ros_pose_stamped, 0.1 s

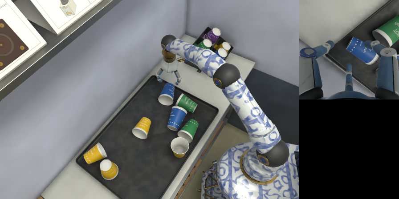R 497 -408 109, -1 -2 -100, 10 100 -2, 85, tips 0 -51 147, 44 25 147, -44 25 147. Base. Camera 399 397 1111, 15 -54 -83, -98 -16 -7
pose: {position: {x: 0.4968, y: -0.4082, z: 0.1094}, orientation: {x: -0.048, y: -0.999, z: 0.008, w: 0.004}}
gripper: {position: 0.0854}
thumb: {thumb_x: 0.0000, thumb_y: -0.0505, thumb_z: 0.1469}
index: {index_x: 0.0438, index_y: 0.0255, index_z: 0.1468}
middle: {middle_x: -0.0442, middle_y: 0.0253, middle_z: 0.1466}
base: {forward: 0.0000, left: 0.0000, turn_left: 0.000}

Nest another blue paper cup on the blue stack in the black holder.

pose: {position: {x: 0.5000, y: -0.4090, z: 0.0842}, orientation: {x: -0.048, y: -0.999, z: 0.008, w: 0.004}}
gripper: {position: 0.0855}
thumb: {thumb_x: 0.0000, thumb_y: -0.0507, thumb_z: 0.1469}
index: {index_x: 0.0441, index_y: 0.0256, index_z: 0.1469}
middle: {middle_x: -0.0443, middle_y: 0.0255, middle_z: 0.1469}
